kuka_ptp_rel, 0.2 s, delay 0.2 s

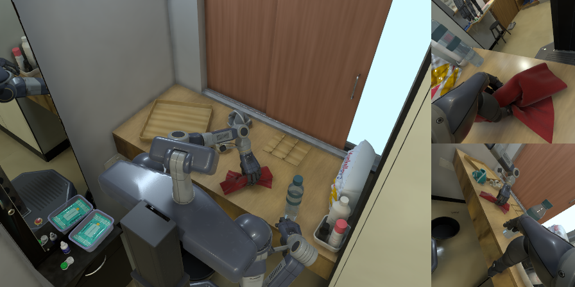R joints -50 -25 92 136 77 -100 -42, 293 -231 932, 15 15 -98, 71 67 21, 96, tips 15 -12 123, 21 105 125, 4 106 125, -13 107 122, -28 104 102. L joints 18 72 -87 41 113 -83 -100, 543 86 814, 0 0 -100, 47 88 0, 33, tips 16 -26 124, 21 -73 125, 4 -75 125, -12 -72 122, -27 -74 109. Torso joints 552. Base. Camera -453 -498 2235, 55 43 -72, 60 -80 -1

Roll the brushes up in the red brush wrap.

L: PTP_REL {A1 3.43, A2 -0.92, A3 -0.13, A4 5.14, A5 -1.56, A6 4.42, A7 6.50}
L: GRIP(34.4)
L: SET_thumb({thumb_x 0.1, thumb_y 1.0, thumb_z 0.3})
L: SET_little({little_x 0.0, little_y 1.0, little_z 0.0})
